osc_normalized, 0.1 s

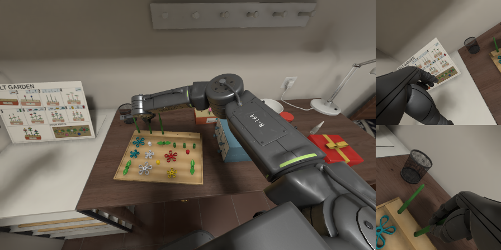R 644 -11 114, 0 0 -100, 99 -16 0, 0, tips 13 34 104, 20 43 105, 4 49 105, -8 34 49, -17 32 45. L 459 337 353, 0 0 -100, -100 0 0, 81, tips 13 10 103, 18 -89 104, 3 -90 105, -11 -90 102, -24 -88 86. Base. Head -21 46. Camera 129 -27 592, 65 -25 -72, -35 -93 0

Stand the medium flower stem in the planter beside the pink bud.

[0.003, -0.006, 0.038, 0.000, 0.000, 0.000, 1.00, 0.000, 0.000, 0.000, 0.000, 0.000, 0.000, 0.000, 0.000, 0.000, 0.000, 0.000, 0.000, 0.000, 0.000, 0.000, 0.000, 0.000, 0.000, 0.000, 0.000, 0.000, -1.00, 0.000, 0.000, 0.000, 0.000, 0.000, 0.000, 0.000, 0.000, 0.000, 0.000, 0.000, 0.000, 0.000, 0.000, 0.000, 0.000, 0.000, 0.000, 0.000, 0.000]
